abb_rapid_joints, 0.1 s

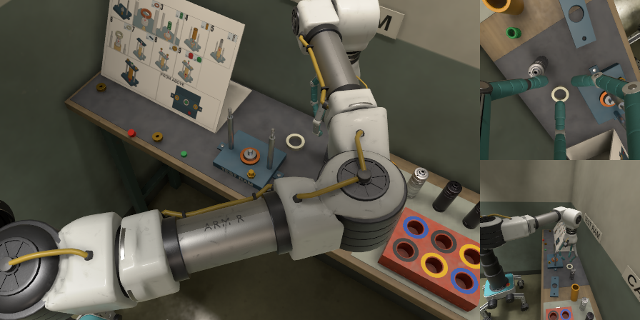R joints 103 66 -103 91 95 -88 -80, 574 -486 178, 0 1 -100, -25 97 1, 36, tips 0 -25 199, 21 12 199, -21 12 199. Torso joints 425. Base. Camera -74 -487 938, 54 17 -82, 29 -96 0
MoveAbsJ [102.6,65.6,-103.2,90.7,95.1,-87.6,-80.1], vmax, fine, tool0;
g_MoveTo 36.3;
Set_thumb [0.0,-25.4,198.8];
Set_index [21.0,12.2,198.6];
Set_middle [-20.7,12.1,198.7];
Set_torso [425.5];
Set_base [0.0,0.0,0.0];

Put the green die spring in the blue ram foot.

MoveAbsJ [99.2,64.9,-103.0,79.5,94.1,-85.5,-90.4], vmax, fine, tool0;
g_MoveTo 38.7;
Set_thumb [0.0,-25.6,198.6];
Set_index [22.8,13.1,199.3];
Set_middle [-22.4,12.8,199.5];
Set_base [-0.1,0.1,0.0];
